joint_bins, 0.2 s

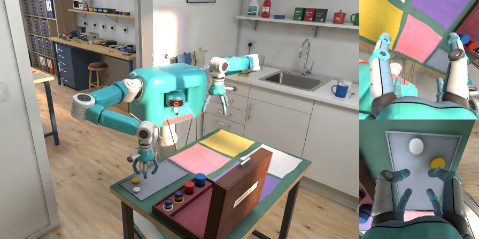R joints 60 83 -72 120 -95 74 83, 375 -369 77, -1 -1 -100, -84 54 1, 52, tips 0 -33 123, 33 0 123, 0 33 123, -32 0 123. L joints 109 35 -71 94 -68 95 79, 390 26 319, 0 0 -100, 100 -9 0, 126, tips 0 73 123, 73 0 123, 0 -73 123, -73 0 123. Torso joints 436. Base. Camera 1367 -912 847, -74 54 -41, 58 81 2

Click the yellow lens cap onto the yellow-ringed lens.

116 140 125 138 120 116 127 107 128 128 128 128 128 128 128 128 128 128 128 128 128 128 128 128 128 128 128 255 128 128 128 128 128 128 128 128 128 128 128 128 128 128 128 128
